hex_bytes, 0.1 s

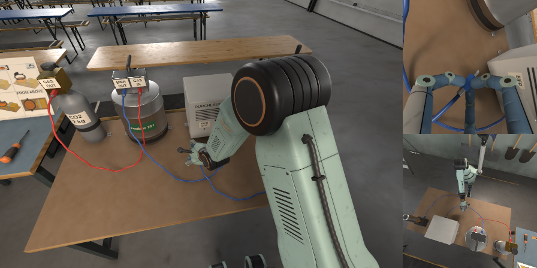R -37 653 472, -33 73 60, 63 -30 72, 14, tips 0 -18 132, 9 5 131, -14 9 133. Base. Head -10 48. Camera 755, 0 74 67, 100 0 0

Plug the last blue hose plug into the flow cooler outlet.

7848E382E7737B087FFFE8008008008008008007F37FF800800800800800800
